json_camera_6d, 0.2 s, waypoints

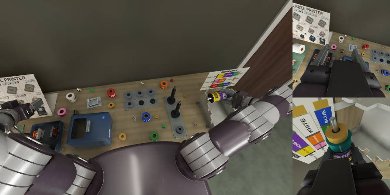R 464 -14 859, -57 -31 77, 21 85 49, 54. L -498 28 603, -20 -32 93, 97 -21 14, 72. Base. Camera 902, 0 -53 -85
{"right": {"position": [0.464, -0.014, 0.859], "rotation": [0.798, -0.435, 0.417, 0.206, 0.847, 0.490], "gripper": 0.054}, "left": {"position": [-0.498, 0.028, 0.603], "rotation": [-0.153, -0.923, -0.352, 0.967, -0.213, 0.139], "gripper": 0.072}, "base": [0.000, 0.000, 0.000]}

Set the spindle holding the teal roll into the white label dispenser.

{"right": {"position": [0.478, -0.022, 0.874], "rotation": [0.827, -0.329, 0.456, 0.118, 0.895, 0.431], "gripper": 0.045}, "left": {"position": [-0.498, 0.028, 0.603], "rotation": [-0.141, -0.923, -0.357, 0.967, -0.205, 0.149], "gripper": 0.072}, "base": [0.000, 0.000, 0.001]}
